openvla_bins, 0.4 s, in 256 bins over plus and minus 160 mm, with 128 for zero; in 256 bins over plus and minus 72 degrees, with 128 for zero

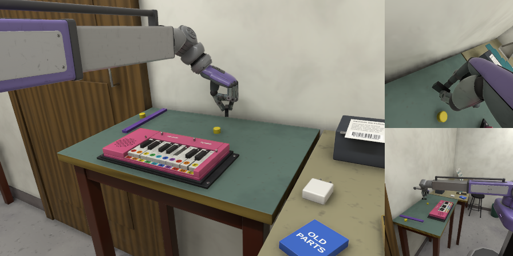R 99 -64 915, 8 93 37, 99 -2 -15, 0, tips 19 41 122, 19 62 122, 7 36 87, -9 32 78, -18 32 70. Base. Camera 1214, -7 -93 -37

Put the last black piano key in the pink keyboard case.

109 137 95 125 76 108 0 128 128 128 128 128 128 128 128 128 128 128 128 128 128 128 128 128 128
